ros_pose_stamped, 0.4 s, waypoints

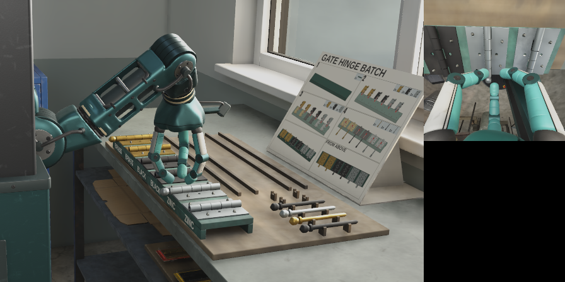R 105 -400 86, -3 -3 -100, -88 47 1, 25, tips 0 -21 153, 18 10 152, -18 10 152. Base. Camera -1002 5 476, 89 -37 -26, -38 -93 5
pose: {position: {x: 0.1045, y: -0.3999, z: 0.0857}, orientation: {x: 0.512, y: -0.858, z: 0.007, w: 0.020}}
gripper: {position: 0.0247}
thumb: {thumb_x: 0.0000, thumb_y: -0.0207, thumb_z: 0.1526}
index: {index_x: 0.0181, index_y: 0.0104, index_z: 0.1522}
middle: {middle_x: -0.0177, middle_y: 0.0102, middle_z: 0.1520}
base: {forward: 0.0000, left: 0.0000, turn_left: 0.000}

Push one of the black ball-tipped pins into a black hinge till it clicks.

pose: {position: {x: 0.0503, y: -0.5388, z: 0.0757}, orientation: {x: 0.508, y: -0.858, z: -0.030, w: 0.065}}
index: {index_x: 0.0185, index_y: 0.0105, index_z: 0.1524}
middle: {middle_x: -0.0170, middle_y: 0.0101, middle_z: 0.1514}
